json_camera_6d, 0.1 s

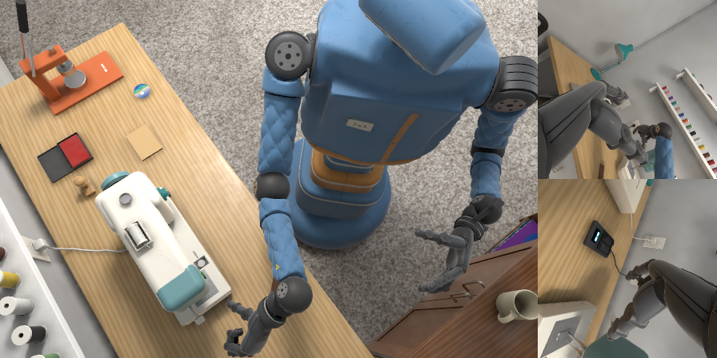R -90 349 922, -76 6 64, -4 99 -14, 65, tips 17 -9 123, 29 101 125, 6 43 75, -13 40 67. L 346 178 879, -98 4 -20, -10 -96 27, 96, tips 17 13 122, 29 -106 124, 6 -107 125, -18 -107 121. Camera 1180, 0 -33 -94
{"right": {"position": [-0.090, 0.349, 0.922], "rotation": [0.644, 0.130, 0.754, -0.042, 0.990, -0.135], "gripper": 0.065, "thumb": [0.017, -0.009, 0.123], "index": [0.029, 0.101, 0.125], "middle": [0.006, 0.043, 0.075], "ring": [-0.013, 0.040, 0.067]}, "left": {"position": [0.346, 0.178, 0.879], "rotation": [0.179, -0.281, -0.943, -0.098, -0.959, 0.267], "gripper": 0.096, "thumb": [0.017, 0.013, 0.122], "index": [0.029, -0.106, 0.124], "middle": [0.006, -0.107, 0.125], "ring": [-0.018, -0.107, 0.121]}}

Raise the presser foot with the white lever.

{"right": {"position": [-0.094, 0.355, 0.932], "rotation": [0.613, 0.115, 0.782, -0.024, 0.992, -0.127], "gripper": 0.065, "thumb": [0.017, -0.009, 0.123], "index": [0.028, 0.101, 0.125], "middle": [0.006, 0.043, 0.075], "ring": [-0.013, 0.040, 0.067]}, "left": {"position": [0.346, 0.178, 0.879], "rotation": [0.178, -0.282, -0.943, -0.099, -0.958, 0.268], "gripper": 0.096, "thumb": [0.017, 0.013, 0.122], "index": [0.029, -0.106, 0.124], "middle": [0.006, -0.107, 0.125], "ring": [-0.018, -0.107, 0.121]}}
